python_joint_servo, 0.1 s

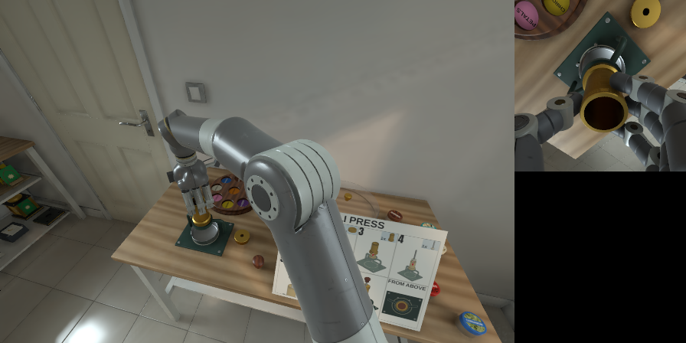R joints -40 32 10 75 -31 88 167, 492 450 184, -1 -1 -100, -80 -60 1, 45, tips 0 -31 175, 30 19 175, 0 37 178, -30 20 175. Torso joints 622. Base. Camera 25 170 723, 77 12 -62, 15 -99 0
arm.servo_j([-0.691, 0.564, 0.175, 1.302, -0.547, 1.539, 2.919])
arm.gripper.move(0.045)
arm.move_thumb(0.000, -0.031, 0.175)
arm.move_index(0.030, 0.019, 0.175)
arm.move_middle(0.000, 0.037, 0.178)
arm.move_ring(-0.030, 0.020, 0.175)
torso.move(0.622)
base.move(0.000, 0.000, 0.000)

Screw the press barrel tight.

arm.servo_j([-0.692, 0.562, 0.175, 1.305, -0.547, 1.535, 2.921])
arm.gripper.move(0.030)
arm.move_thumb(0.000, -0.010, 0.168)
arm.move_index(0.030, 0.017, 0.174)
arm.move_middle(0.000, 0.015, 0.172)
arm.move_ring(-0.030, 0.015, 0.173)
